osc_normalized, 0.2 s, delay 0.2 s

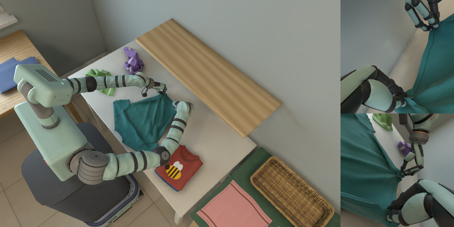R 620 -108 71, 16 0 -99, 23 97 4, 0, tips 13 30 106, 18 41 105, 3 42 107. L 644 56 48, 18 -10 -98, -86 47 -21, 0, tips 11 -33 105, 18 -40 105, 4 -40 105. Base. Camera 101 -643 1276, 34 39 -86, 76 -65 0

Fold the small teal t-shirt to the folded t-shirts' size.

[0.121, -0.107, -0.070, 0.024, -0.077, -0.108, 1.00, 0.000, 0.000, 0.000, 0.000, 0.000, 0.000, 0.000, 0.000, 0.000, 0.083, -0.004, -0.022, -0.018, -0.054, 0.086, 1.00, 0.000, 0.000, 0.000, 0.000, 0.000, 0.000, 0.000, 0.000, 0.000, 0.000, 0.000, 0.000]
